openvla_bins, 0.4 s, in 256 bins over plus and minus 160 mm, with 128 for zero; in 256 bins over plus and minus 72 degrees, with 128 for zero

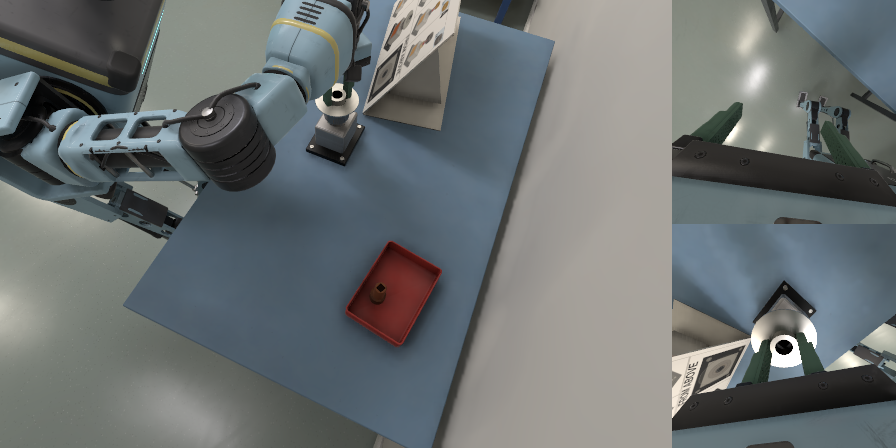R 3 -262 815, -2 44 90, -88 43 -23, 35. L -200 -680 920, -2 44 90, -3 90 -44, 110. Base. Camera 1616, 2 -44 -90

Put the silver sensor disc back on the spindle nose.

128 132 135 128 128 128 64 128 128 128 128 128 128 255 128 128 128
